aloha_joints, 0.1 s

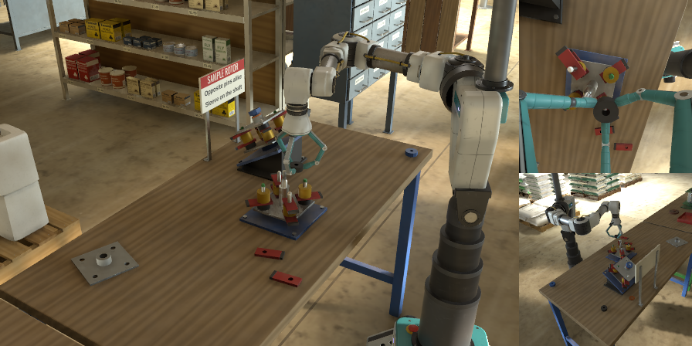R joints 95 33 -89 121 93 -92 -49, 490 -41 154, 0 -1 -100, -73 68 0, 33, tips 0 -22 166, 20 12 167, -20 12 167. Torso joints 335. Base. Camera 316 1476 988, 16 -86 -48, -98 -18 -1
[1.663, 0.581, -1.552, 2.108, 1.624, -1.600, -0.862, 0.19, 0.000, -0.022, 0.166, 0.020, 0.012, 0.167, -0.020, 0.012, 0.167, 0.335, 0.000, 0.000, 0.000]

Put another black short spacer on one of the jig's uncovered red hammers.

[1.619, 0.471, -1.578, 2.019, 1.562, -1.568, -0.842, 0.10, 0.000, -0.013, 0.162, 0.007, 0.004, 0.160, -0.005, 0.004, 0.159, 0.335, 0.000, 0.000, 0.000]
